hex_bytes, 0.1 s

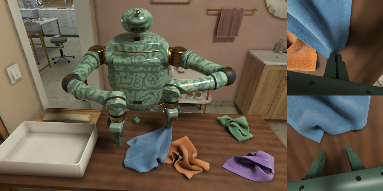R -109 612 633, 1 100 1, -13 1 -99, 50. L 129 622 746, 0 100 0, -13 0 99, 4. Base. Camera 686, 0 51 86, 100 0 0

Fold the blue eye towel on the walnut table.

8008008008008008008C47F182C81A8058037B5FA1800800800
